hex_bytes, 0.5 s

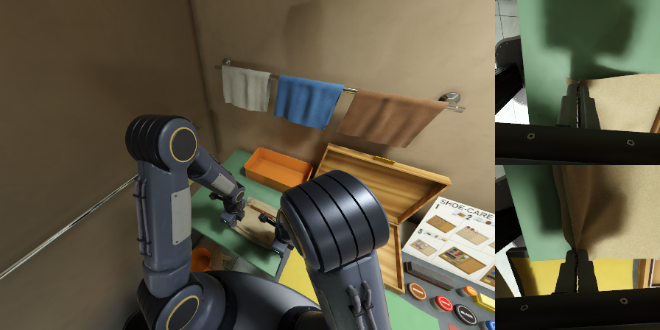R 121 686 222, -3 100 -5, 50 6 86, 2. L -59 683 324, -3 100 -6, 50 6 86, 2. Base. Head 15 45. Camera 736, 0 71 71, 100 0 0

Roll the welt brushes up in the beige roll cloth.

80193859D8F58037F7F927F694657C8F37FE803F7B800800800800800
